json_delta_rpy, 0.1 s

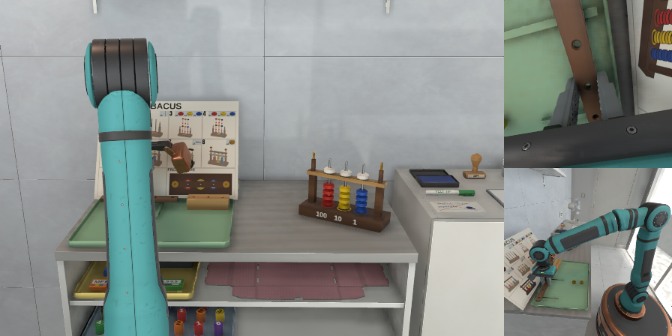R 659 303 35, 0 0 -100, 97 26 0, 23. Camera -659 -412 599, 91 27 -31, 28 -96 0

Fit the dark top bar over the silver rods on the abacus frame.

{"arm": {"position": {"x": 2.4, "y": -12.4, "z": 16.6}, "rotation": {"roll": -0.2, "pitch": 0.3, "yaw": -0.5}, "grip": 0.00}}
